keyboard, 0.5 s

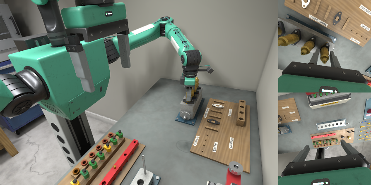R -72 117 299, 0 100 0, -49 0 -87, 110. L 218 451 702, 1 100 0, -26 0 -97, 37. Base. Camera 592, -5 50 87, 100 9 0

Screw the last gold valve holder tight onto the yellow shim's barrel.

L> d1 x18
